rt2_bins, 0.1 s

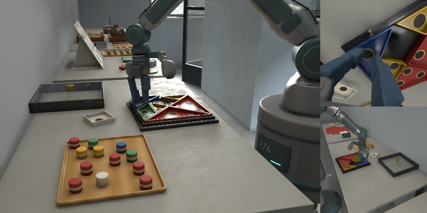R 462 -369 35, -4 9 -100, -59 80 10, 25. Base. Camera 854 653 394, -38 -86 -33, -91 41 0

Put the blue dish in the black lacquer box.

0 128 128 127 128 128 128 175 128 128 128
